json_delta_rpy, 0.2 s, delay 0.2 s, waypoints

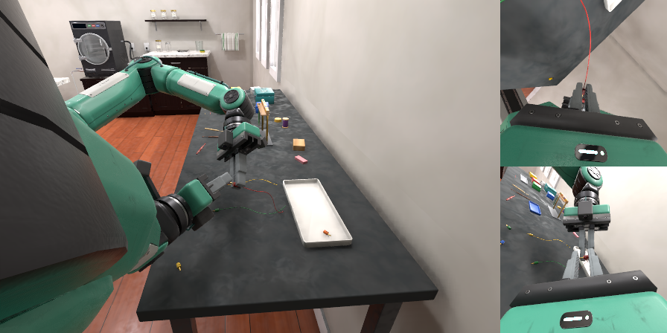R 480 135 149, 62 78 -8, 56 -38 74, 19. L 515 152 136, -9 -83 -56, 56 -50 66, 7. Camera 479 -327 436, 11 87 -48, 99 -13 -1

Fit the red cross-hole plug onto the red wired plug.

{"right": {"position": {"x": 5.4, "y": 2.3, "z": -3.5}, "rotation": {"roll": 0.0, "pitch": 0.4, "yaw": -0.3}, "grip": 0.09}, "left": {"position": {"x": 0.1, "y": 0.3, "z": 0.0}, "grip": 0.00}}
